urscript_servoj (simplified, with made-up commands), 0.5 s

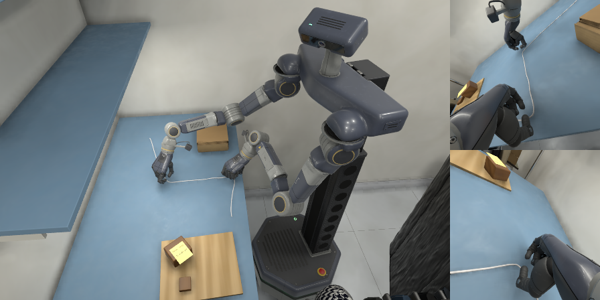R joints 21 54 -45 45 60 -61 -46, 657 -159 18, 0 0 -100, 68 74 0, 6, tips 18 32 105, 18 63 107, 6 43 73, -10 40 65, -21 40 58. L joints -14 28 -66 93 -11 -100 80, 354 -98 19, 0 0 -100, -100 -7 0, 4, tips 18 -34 105, 18 -63 106, 7 -43 72, -10 -40 64, -21 -39 58. Torso joints 634. Base. Camera 576 809 1026, -15 -73 -67, -97 23 -3
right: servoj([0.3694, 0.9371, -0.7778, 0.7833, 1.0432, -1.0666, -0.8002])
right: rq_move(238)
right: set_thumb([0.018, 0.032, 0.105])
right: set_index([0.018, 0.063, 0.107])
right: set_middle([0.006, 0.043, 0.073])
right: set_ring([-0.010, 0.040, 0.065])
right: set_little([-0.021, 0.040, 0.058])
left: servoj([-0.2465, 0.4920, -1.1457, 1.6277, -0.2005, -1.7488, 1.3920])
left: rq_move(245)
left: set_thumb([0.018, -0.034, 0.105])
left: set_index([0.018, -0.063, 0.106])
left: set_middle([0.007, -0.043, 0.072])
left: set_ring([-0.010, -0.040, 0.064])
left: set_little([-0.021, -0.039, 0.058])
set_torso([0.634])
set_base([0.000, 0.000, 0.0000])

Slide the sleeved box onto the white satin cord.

right: servoj([0.5233, 0.9928, -0.7943, 1.0247, 1.0280, -1.3238, -0.5344])
right: rq_move(230)
right: set_thumb([0.017, 0.030, 0.107])
right: set_index([0.017, 0.064, 0.108])
right: set_middle([0.006, 0.043, 0.075])
right: set_ring([-0.010, 0.040, 0.066])
right: set_little([-0.021, 0.039, 0.059])
left: servoj([-0.4511, 0.6798, -1.0559, 1.6547, -0.1587, -1.8954, 1.4524])
left: rq_move(229)
left: set_thumb([0.017, -0.029, 0.107])
left: set_index([0.017, -0.064, 0.108])
left: set_middle([0.007, -0.043, 0.074])
left: set_ring([-0.010, -0.040, 0.065])
left: set_little([-0.021, -0.039, 0.059])
set_base([0.000, 0.000, -0.0001])
